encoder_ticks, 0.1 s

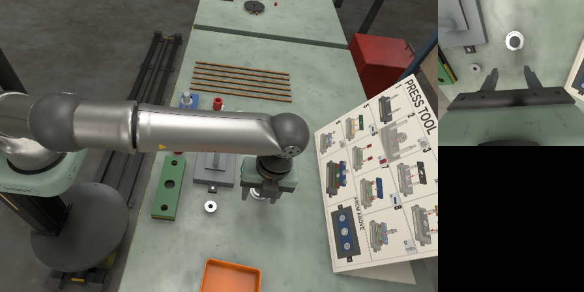R joints 37 55 57 58 -44 86 -81, 678 -137 77, 0 0 -100, 100 0 0, 56. Torso joints 404. Base. Camera 558 -449 649, 2 61 -79, 99 9 9
2465,2671,2699,2707,1552,3027,1126,56,404,0,0,2048

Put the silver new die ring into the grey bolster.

2433,2686,2706,2721,1539,3009,1173,56,404,0,0,2048
